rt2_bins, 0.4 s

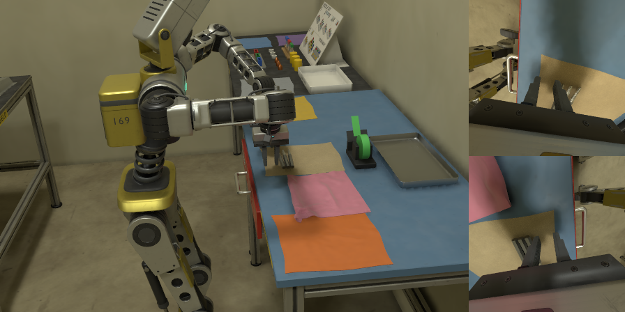R 361 86 912, 0 11 -99, -100 1 0, 26. L 363 217 913, 0 -11 -99, 100 0 0, 26. Base. Camera 172 -1479 1713, 4 90 -44, 100 -7 -6

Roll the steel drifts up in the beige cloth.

0 127 127 115 111 129 129 195 128 129 115 146 127 128 194 128 128 128
